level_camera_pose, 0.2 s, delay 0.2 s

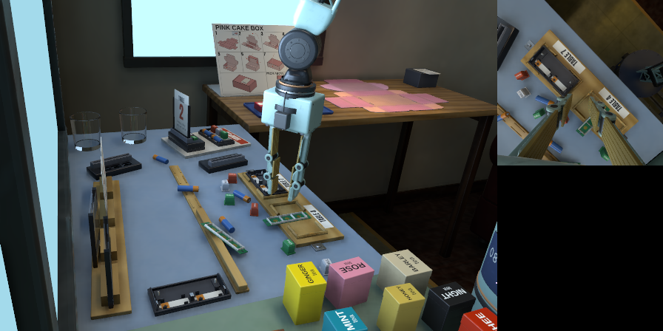R 118 480 956, -1 100 1, 86 1 -51, 43. Base. Camera 1402, 3 41 91, 100 -7 0
R530620489499600501586501449043 B500500500

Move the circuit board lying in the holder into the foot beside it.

R535621475500600500551501414043
